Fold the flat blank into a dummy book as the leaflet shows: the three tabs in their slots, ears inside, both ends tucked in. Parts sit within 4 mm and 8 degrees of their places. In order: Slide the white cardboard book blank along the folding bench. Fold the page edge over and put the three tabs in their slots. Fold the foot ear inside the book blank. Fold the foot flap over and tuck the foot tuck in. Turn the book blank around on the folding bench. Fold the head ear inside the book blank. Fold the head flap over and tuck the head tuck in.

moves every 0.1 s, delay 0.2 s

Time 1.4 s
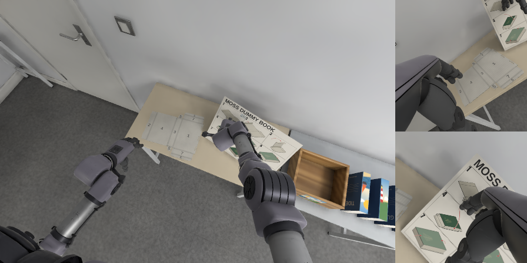C570 R527726335500600500537500593096t515488623i526605624m505606625r484606622l460602603e537617259 L429699298500600500463500407096t515512623i526395624m505394625r484394622l460398603e389637201 E522569

hold
B501501503
B503505511
B506511522
B509517534
B512523545
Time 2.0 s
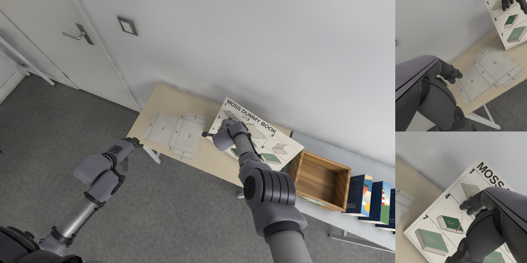C570 R528726335500600500537500593096t515488623i526605624m505606625r484606622l460602603e537617259 L429699298500600500463500407096t515512623i526395624m505394625r484394622l460398603e389637201 E522569

B515528554
B517531561
B518535569
B519538575
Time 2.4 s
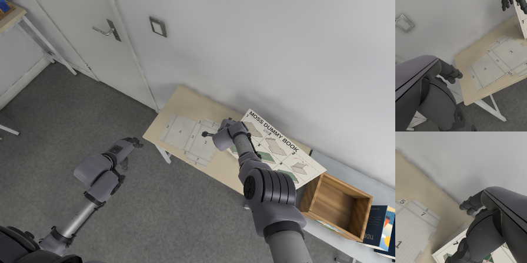C570 R527726335500600500537500593096t515488623i526605624m505606625r484606622l460602603e537617259 L429699298500600500463500407096t515512623i526395624m505394625r484394622l460398603e389637201 E522569

B520540578
B520541581
B520541581
B520541580
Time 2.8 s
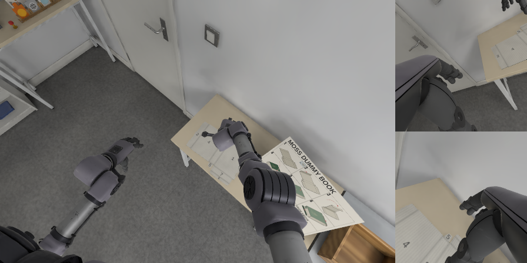C569 R527726335500600500537500593096t515488623i526605624m505606625r484606622l460602603e537617259 L429699298500600500463500407096t515512623i526395624m505394625r484394622l460398603e389637201 E522569

B520540579
B519538575
B518534568
B516531561
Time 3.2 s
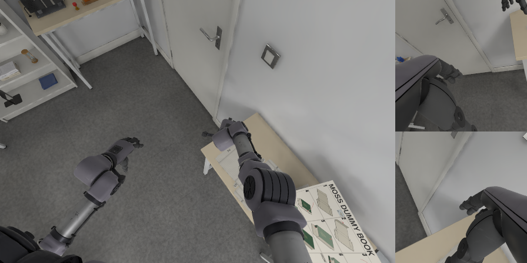C569 R527726336500600500537500593096t515488623i526605624m505606625r484606622l460602603e537617259 L429699298500600500463500407096t515512623i526395624m505394625r484394622l460398603e389637201 E522569

B514526552
B511521543
B509516533
B506511521
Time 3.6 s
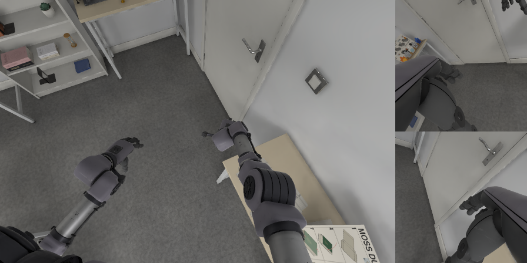C569 R527726335500600500537500593096t515488623i526605624m505606625r484606622l460602603e537617259 L429699298500600500463500407096t515512623i526395624m505394625r484394622l460398603e389637201 E522569

B503505510
hold
hold
hold
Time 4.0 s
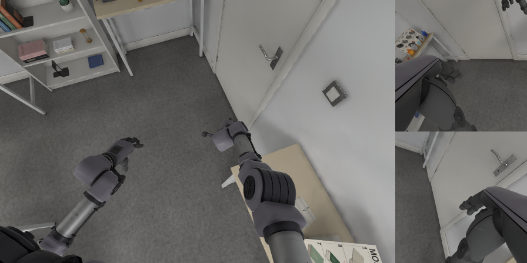C570 R527726335500600500537500593096t515488623i526605624m505606625r484606622l460602603e537617259 L429699298500600500463500407096t515512623i526395624m505394625r484394622l460398603e389637201 E522569

hold
E494500
E473500
E442500
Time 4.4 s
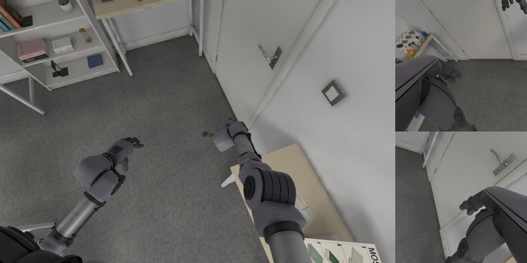C570 R527726335500600500537500593096t515488623i526605624m505606625r484606622l460602603e537617259 L429699297500600500463500407096t515512623i526395624m505394625r484394622l460398603e389637201 E522569

E413500
E399500
E407500
E435500
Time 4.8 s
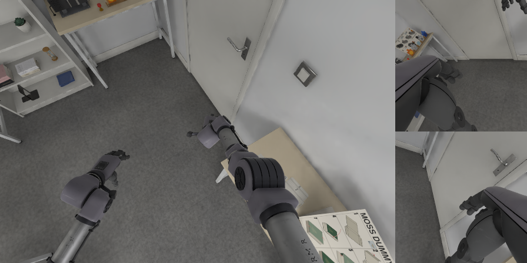C570 R497726340500600500508500600096t515488623i526605624m505606625r484606622l460602603e528617269 L414699275500600500492500400096t515512623i526395624m505394625r484394622l460398603e404637171 E505569

hold
hold
hold
hold
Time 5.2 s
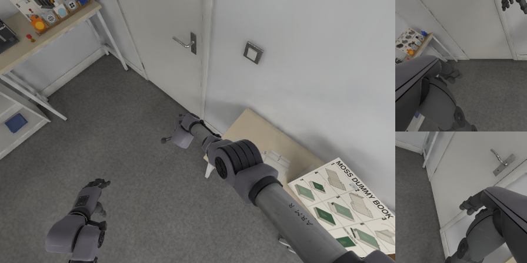C570 R474726337500600500486500599096t515488623i526605624m505606625r484606622l460602603e520617276 L407699256500600500514500401096t515512623i526395624m505394625r484394622l460398603e421637152 E492569

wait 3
R501501501
R504502503501501501500
R510504506503503502500
R515506510505504502500
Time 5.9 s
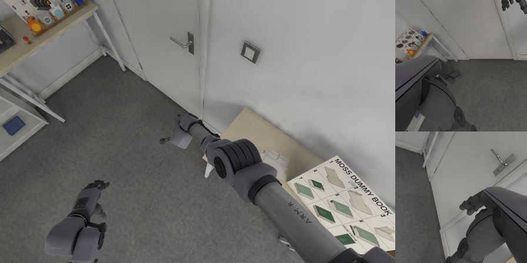C570 R474726338500600500485500599096t515488623i526605624m505606625r484606622l460602603e521618275 L407699255500600500515500401096t515512623i526395624m505394625r484394622l460398603e421637152 E492569

R521509513506505503500
R529512515508506504500
R536512517509507506500
R541513516510507507500
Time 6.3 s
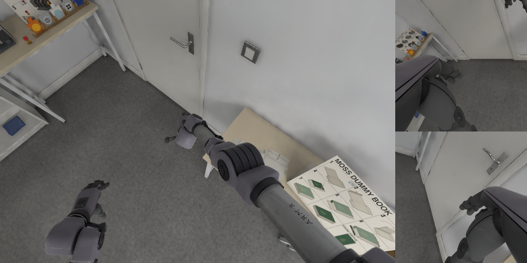C570 R481729342496600507492492599096t515488623i526605624m505606625r484606622l460602603e525624273 L407699255500600500515500401096t515512623i526395624m505394625r484394622l460398603e421637152 E492569

R548513515511508507500
R551513509511508508500
R554512505511508509500
R554510499510508510500e525527470
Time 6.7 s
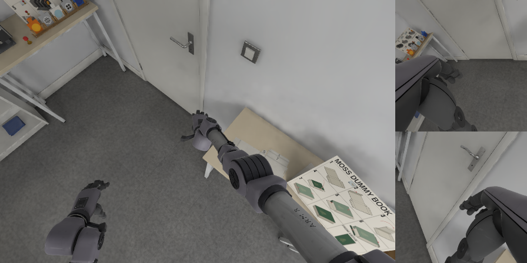C570 R498734350488597522504478597096t515488623i526605624m505606625r484606622l460602603e535635266 L407699255500600500515500401096t515512623i526395624m505394625r484394622l460398603e421637152 E492569

R553508493508507511500e523522470
R551504489507507512500e525521467
R550503484505507513500e526521464
R546501481504506514500e525518464
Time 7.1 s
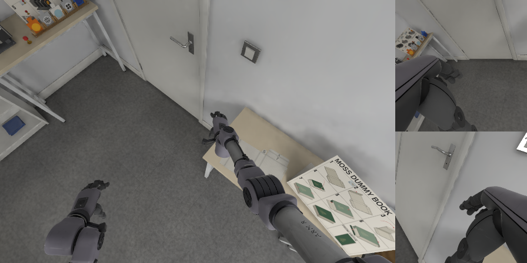C569 R521738349476590536518468593096t515488623i526605624m505606625r484606622l460602603e546645253 L407699255500600500515500401096t515512623i526395624m505394625r484394622l460398603e421637152 E492569

R544498479503506514500e525516462
R543496475501506514500e525513461
R543492473500505514500e527509460
R544488472499504514500e530507459
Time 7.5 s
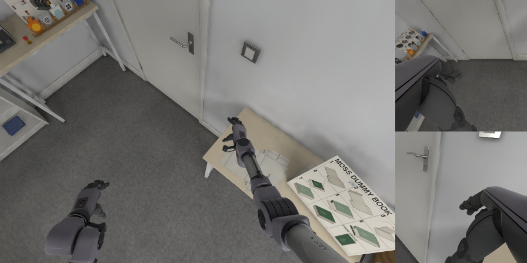C570 R540738342463582543533469589096t515488623i526605624m505606625r484606622l460602603e557651238 L407699255500600500515500401096t515512623i526395624m505394625r484394622l460398603e421637152 E492569

R547483470498502512500
R552475467496498508500
R555466469495491501500
R552459475496483492500
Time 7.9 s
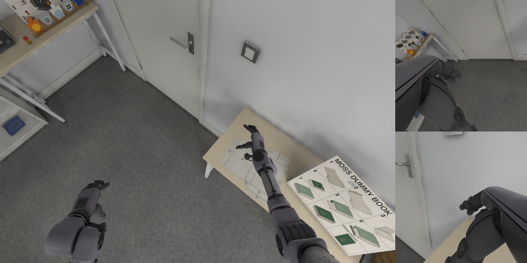C570 R559732329450576542541478589096t515488623i526605624m505606625r484606622l460602603e571653220 L407699255500600500515500401096t515512623i526395624m505394625r484394622l460398603e421637152 E492569

R544456482497476484500
R534457485498471479500
R523460486500468478500
R517463486500467478500
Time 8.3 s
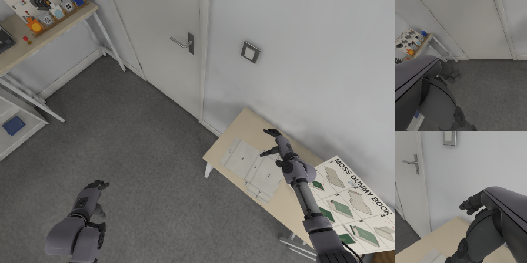C570 R579716319454586524512480597096t515488623i526605624m505606625r484606622l460602603e596645209 L407699255500600500515500401096t515512623i526395624m505394625r484394622l460398603e421637152 E492569

R512466485500467480500
R507469484499468482500
R505473483499470484500
R503476483499473487500
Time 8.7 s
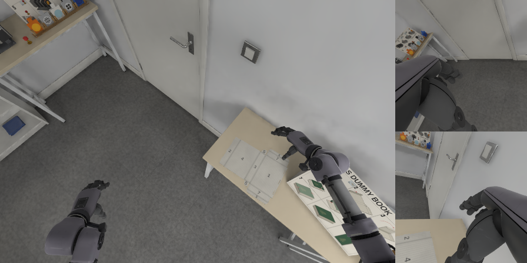C570 R587701312476597507461484591096t515488623i526605624m505606625r484606622l460602603e615632210 L407699255500600500515500401096t515512623i526395624m505394625r484394622l460398603e421637152 E492569

R502479484499476489500
R501484485498479491500
R500487488498482493500
R500490491499487495500
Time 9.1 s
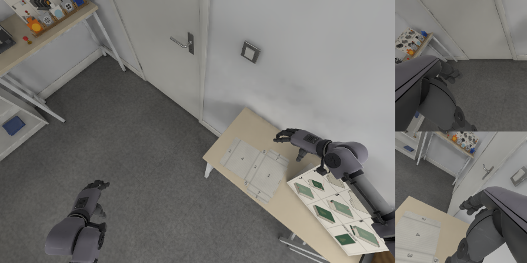C570 R589691304495600501428496570096t515488623i526605624m505606625r484606622l460602603e624621212 L407699255500600500515500401096t515512623i526395624m505394625r484394622l460398603e421637152 E492569

R500494494499492496500
R500497496499495498500
hold
hold
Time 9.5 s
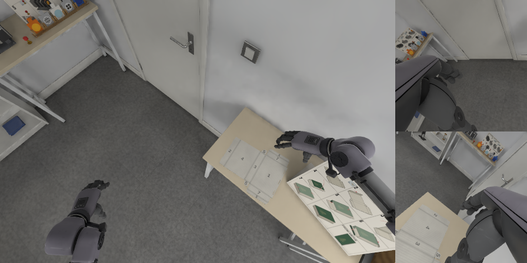C570 R589688300502600498417503556096t515488623i526605624m505606625r484606622l460602603e627618213 L407699255500600500515500401096t515512623i526395624m505394625r484394622l460398603e421637152 E492569

hold
hold
Rt500498499i500503498m500501499
Rt500490496i501512494m500508496r500504498l500501499
Rt500482491i502520488m500513492r499511494l499507496
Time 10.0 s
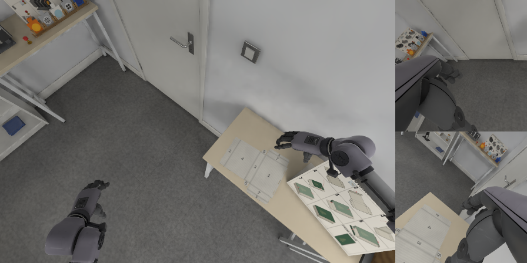C570 R589688300502600498417503555096t515488623i526606624m505606625r484606622l460602603e627618213 L407699255500600500515500401096t515512623i526395624m505394625r484394622l460398603e421637152 E492569

Rt500479487i503526481m500519486r498519487l497513490
Rt500484488i502515487m500519485r498519485l495521482
Rt500491492i501508491
Rt500496496m500508494r499507493
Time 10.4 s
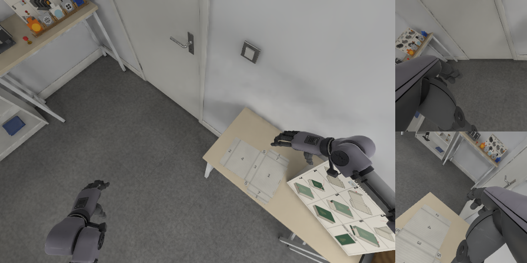C570 R589688300502600498417503556096t515466611i529631607m505626612r482624610l458613595e627618213 L407699255500600500515500401096t515512623i526395624m505394625r484394622l460398603e421637152 E492569

Rm500503497r499505495
Rl499504495
R500501500 L500502500
R500505500l499503496e501504500 L500505500e500505500
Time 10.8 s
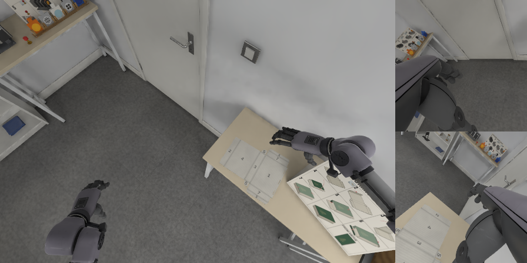C570 R589688300502600498417503556096t515463607i529632604m505633605r481632602l456622586e627618213 L407699255500600500515500401096t515512623i526395624m505394625r484394622l460398603e421637152 E492569

R500509500e502508500 L500509500e499510500
R500514500e502513500 L500513500e499514500
R500517500e501516500 L500517500e500517500
R500522500e500521499 L500522500e501521500
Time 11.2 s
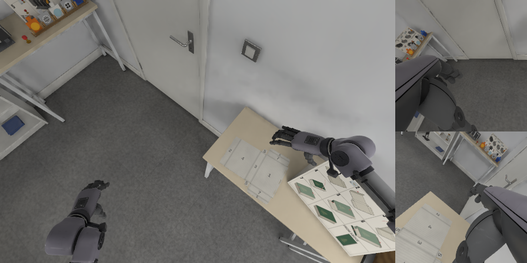C570 R589688300502600498417503556096t515463607i529633604m505633605r481633601l455625582e627617213 L407699255500600500515500401096t515512623i526395624m505394625r484394622l460398603e421637152 E492569

R500524500e498525499 L500524500e501523500
R500528500e495529499 L500528500e503524501
R500525500e497525499 L500525500e502523501
R500524500e499524499 L500523500e501522500
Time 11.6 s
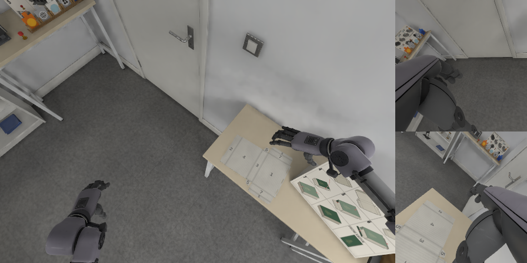C570 R589689300502600498417503556096t515463607i529633604m505633605r481633601l455625582e626619213 L407701255500600500515500401096t515512623i526395624m505394625r484394622l460398603e422637152 E492569

R500522500e500522500 L500522500e500522500
R500522500e500522500 L500522500e500522500
R500519500e502519500 L500520500e499521500
R500520500e501520500 L500521500e499521500
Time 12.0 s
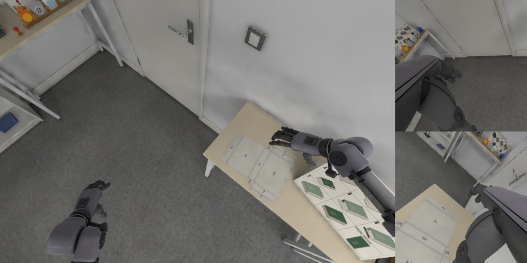C570 R589689300502600498417503556096t515463607i529633604m505633605r481633601l455625582e626619213 L407701255500600500515500401096t515512623i526395624m505394625r484394622l460398603e422638152 E492569

R500522500e499522499 L500522500e500522500
R500522500e499522499 L500521500e500521500
R500521500e500521500 L500520500e500521500
R500520500e501519500 L500520500e499520500
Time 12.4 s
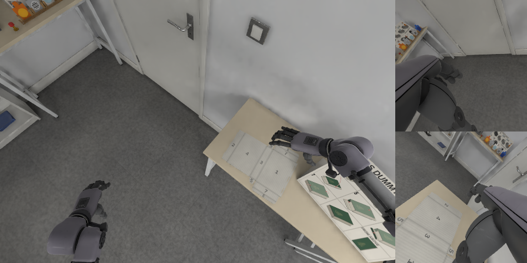C570 R589689300502600498417503556096t515463607i529633604m505633605r481633601l455625582e626620213 L407701255500600500515500401096t515512623i526395624m505394625r484394622l460398603e422638152 E492569

R500520500e501520500 L500520500e499521500
R500521500e500521500 L500521500e500521500
R500521500e500521500 L500521500e500521500
R500519500e501519500 L500520500e499520500
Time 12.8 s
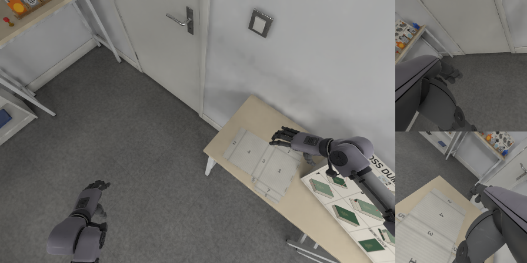C570 R589689300502600498417503556096t515463607i529633604m505633605r481633601l455625582e626619213 L407701255500600500515500401096t515512623i526395624m505394625r484394622l460398603e422638152 E492569

R500521500e500521500 L500521500e500521500
R500523500e499523499 L500522500e500522500
R500522500e499522499 L500522500e500522500
R500520500e500521500 L500521500e500521500
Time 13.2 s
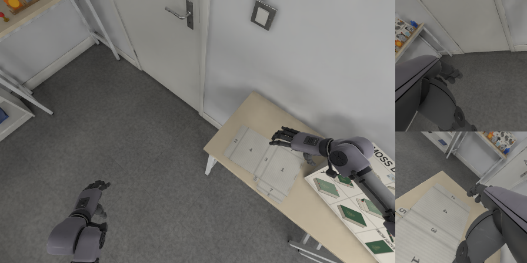C570 R589689300502600498417503556096t515463607i529633604m505633605r481633601l455625582e626619213 L407701255500600500515500401096t515512623i526395624m505394625r484394622l460398603e422638152 E492569

R500520500e500520500 L500521500e500521500
R500520500e501520500 L500520500e499521500
R500521500e501520500 L500520500e499521500
R500522500e500522500 L500521500e500522500
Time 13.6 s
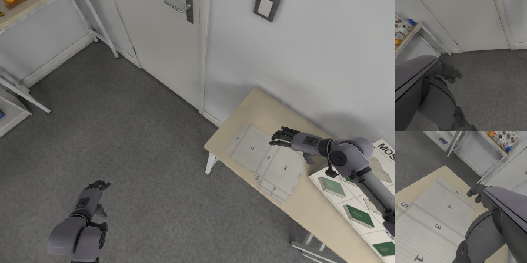C570 R589689300502600498417503556096t515463607i529633604m505633605r481633601l455625582e626619213 L407701255500600500515500401096t515512623i526395624m505394625r484394622l460398603e422638152 E492569

R500521500e500521500 L500521500e500521500
R500522500e500522500 L500522500e500522500
R500520500e501520500 L500521500e499521500
R500517500e503516500 L500517500e498520499
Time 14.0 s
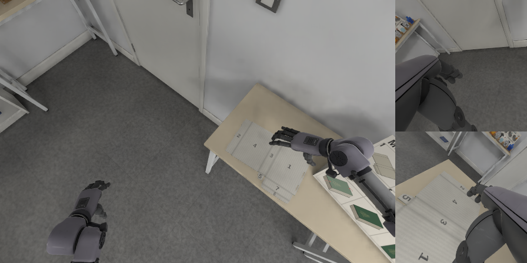C570 R589689300502600498417503556096t515463607i529633604m505633605r481633601l455625582e626619213 L407701255500600500515500401096t515512623i526395624m505394625r484394622l460398603e422638152 E492569

R500513500e505512501 L500513500e496517499
R500509500e503508500 L500509500e498512499
R500505500e501504500 L500505500e499505500
hold
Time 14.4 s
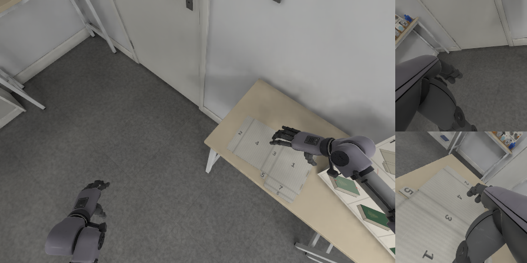C570 R589687300502600498417503556096t515463607i529633604m505633605r481633601l455625582e628617213 L407699255500600500515500401096t515512623i526395624m505394625r484394622l460398603e421637152 E492569

hold
hold
R500511501 L517504505504496485500
R501522501 L533508510508491471500
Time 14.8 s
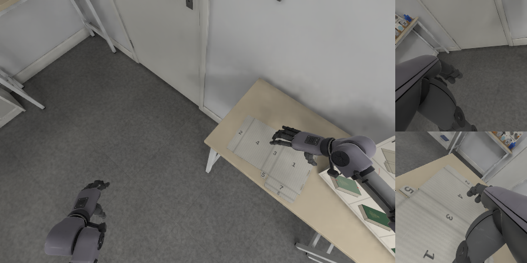C570 R589687300502600498417503556096t515463607i529633604m505633605r481633601l455625582e628617213 L407699255500600500515500401096t515512623i526395624m505394625r484394622l460398603e421637152 E492569

R499528500 L537506511510488465500
R500527500501501500500 L535501512510486464500
R500520500 L530496512509485464500
R500513500 L525493512508484464500
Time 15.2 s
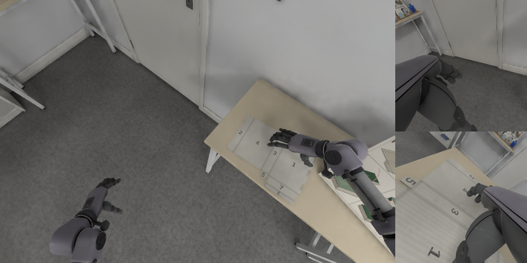C570 R589698300502600498417503556096t515463607i529633604m505633605r481633601l455625582e619627212 L423701260542589516530503405096t515512623i526395624m505394625r484394622l460398603e422637152 E492569

R500509500 L519491511507482465500
R498507501 L513490511506481467500
R488506503 L507490510506480467500
R476505506499499499500m500499502 L501490509505480468500
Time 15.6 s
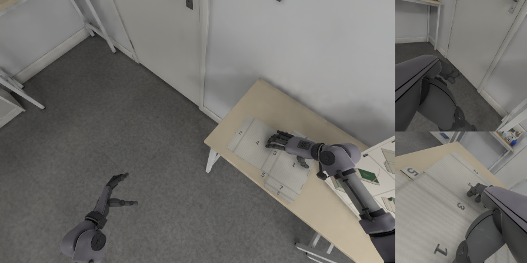C570 R589701301502600500417501556096t515462607i529633604m505634604r481633601l455625582e616630212 L432696266572557539553492415096t515512623i526395624m505394625r484394622l460398603e423637151 E492569

R467504508 L494491508504479469500
R466504507499498499500t501500500m500497503 L491493506503478469500
R467504506i500499501 L489496504502478470500
R467504507m500496504 L486499502501478470500
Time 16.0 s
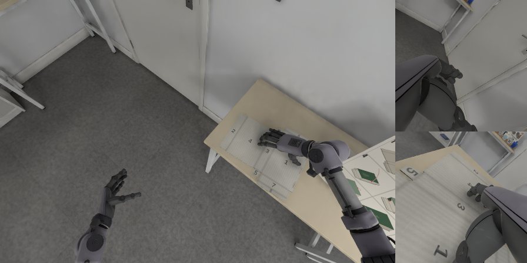C569 R578701304502600500416501555096t515462606i529633604m505635603r481633601l455625582e606639213 L432691271574519565567469433096t515512623i526395624m505394625r484394622l460398603e423637151 E492569

R467504507498499500500 L482502500500477471500
R467505507498498500500m500496504 L480505498499476471500
R468505507499498499500 L481509495498476471500
R468505506m500495504 L481513492497477472500
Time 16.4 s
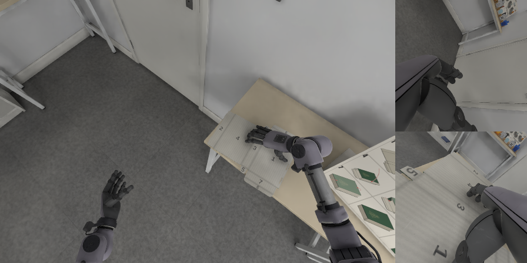C569 R565701308501600500415501553096t516462606i529632605m505635604r481633601l455625582e591647217 L424690272549491587567440456096t515512623i526395624m505394625r484394622l460398603e425637151 E492569

R466505506498499499500 L479516489496476473500
R467505506498498499500 L481518487496476474500
R469505507m500495504 L485522484495476473500
R468505506499498499500 L487523482494477474500
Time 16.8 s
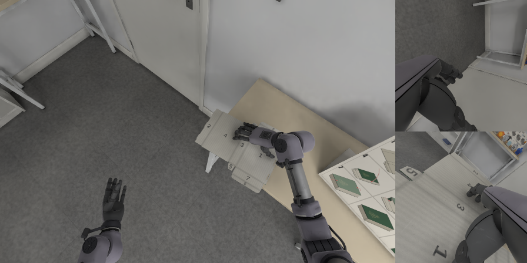C569 R552701311501600500414501552096t516462606i529632605m505634605r481633601l455625582e576652220 L415696269511483598548415480096t515512623i526395624m505394625r484394622l460398603e425638150 E492569

R467505506t499500500m500495504 L491515488496486484500
R469505506498499498500
R480505503498499498500
hold
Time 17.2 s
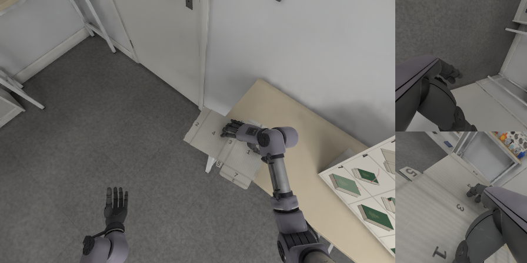C570 R540701315501600500414501550096t515462606i529632605m505633605r481633601l455625582e562654224 L411703264485488598528404493096t515512623i526395624m505394625r484394622l460398603e426638150 E492569

hold
hold
hold
hold
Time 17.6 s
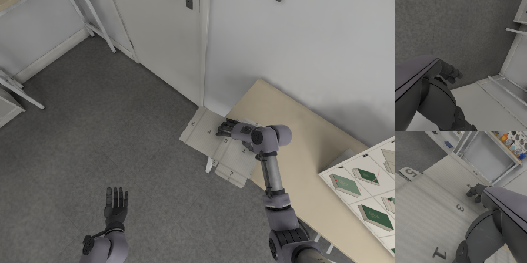C569 R538701315501600501413500550096t515462606i529632605m505633605r481633601l455625582e560654225 L411703264486488598528404493096t515512623i526395624m505394625r484394622l460398603e426638150 E492569

hold
Rm500497503 L499500498
Rt501500500
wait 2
R500500497
R500493497
R500481498
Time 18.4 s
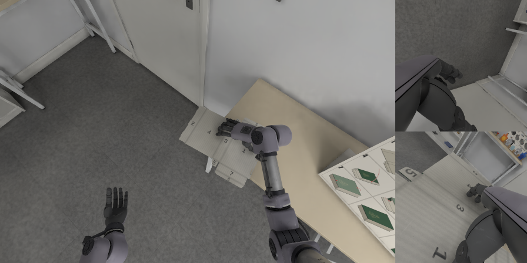C569 R538701315501600500413501550096t515462606i529632605m505633606r481633601l455625582e560654225 L411703264486488598528404493096t515512623i526395624m505394625r484394622l460398603e425637150 E492569

R496472501499499500500m500501499
R478475503499492507500m500503498
R458483503499486513500m500503497
R447486501499483517500
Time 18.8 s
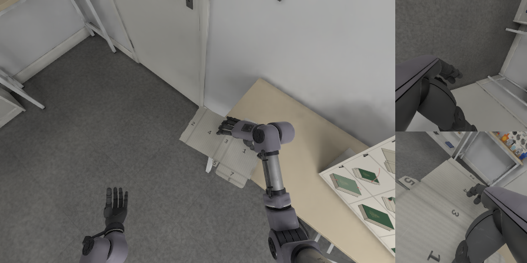C570 R536693315501600499412501548096t516462607i529632605m505631607r481633601l455625582e558654227 L411703264486488598528404493096t515512623i526395624m505394625r484394622l460398603e425637150 E492569

R445485499499484519500
R448486497499486520500
R448486494499488521500
R446484492498491522500 L500500500
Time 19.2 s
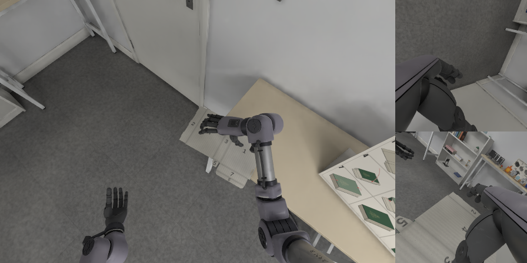C570 R514686314477597495406479527096t516462607i529632605m505633605r481633601l455625582e550652234 L411703264486488598528404493096t515512623i526395624m505394625r484394622l460398603e426637150 E492569

R447484491497493523500
R450484489496496524500
R453484489495498523500
R471491492496499515500
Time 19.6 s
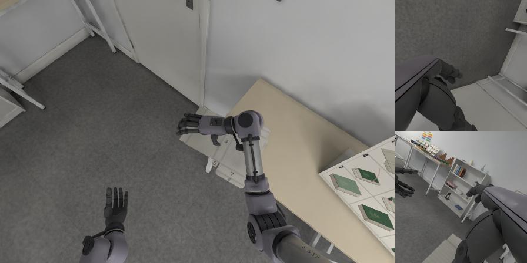C570 R490679310449585488414451516096t516462607i529632605m505633605r481633601l455625582e542651236 L411703264486488598528404493096t515512623i526395624m505394625r484394622l460398603e426637150 E492569

R489497497
hold
hold
hold
